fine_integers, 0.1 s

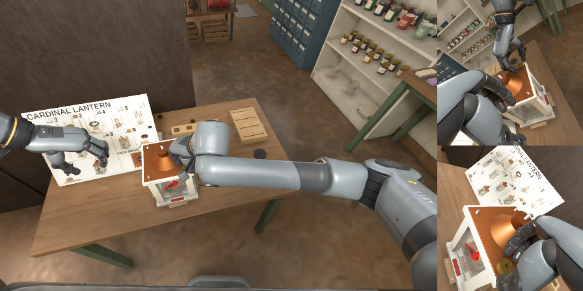R 447 108 1072, 0 -1 -100, 64 77 -1, 29, tips 17 23 123, 25 68 124, 6 68 124, -13 41 59. L 385 329 1168, -1 1 -100, -50 87 1, 45, tips 17 -16 123, 26 -77 125, 6 -77 125, -13 -40 66. Base. Head 1 53. Camera 125 1 1599, 60 1 -80, 2 -100 0
44715,10755,107234,10713,29471,-184,2891,1674,2297,12306,2548,6848,12434,560,6827,12416,-1337,4130,5875,38520,32877,116803,8099,-30318,-104,4456,1687,-1619,12341,2630,-7723,12479,560,-7727,12482,-1312,-4031,6642,0,0,0,165,9214

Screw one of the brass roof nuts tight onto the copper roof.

44703,10780,107407,3683,31229,-83,2913,1676,2380,12320,2602,6959,12436,560,6903,12418,-1337,4030,6475,38510,32929,116791,8100,-30316,-107,4451,1679,-1630,12341,2680,-7700,12479,560,-7710,12477,-1330,-4015,6624,-4,-2,1,165,9214
